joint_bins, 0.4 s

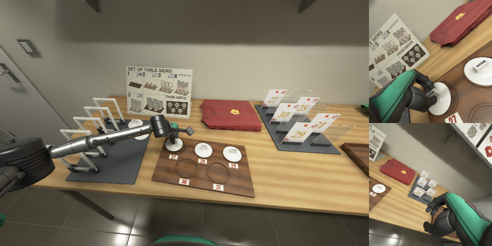R joints 100 121 -50 124 -77 94 -162, 239 -471 454, 1 0 -100, 98 -21 1, 22, tips 15 28 124, 24 65 125, 6 65 125, -10 40 66, -21 39 59. L joints 59 40 -79 102 30 -66 65, 510 91 63, 0 1 -100, -100 9 0, 8, tips 16 -35 124, 24 -59 125, 7 -58 126, -10 -43 56, -22 -42 51. Torso joints 354. Base. Head 4 41. Camera 98 6 567, 73 6 -68, 8 -100 0

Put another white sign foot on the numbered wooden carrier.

128 128 128 128 128 128 128 59 128 128 128 128 128 128 128 128 128 128 128 128 128 128 128 126 120 126 126 119 122 134 0 128 128 128 128 128 128 128 128 128 128 128 128 128 128 128 128 128 128 128 128 128
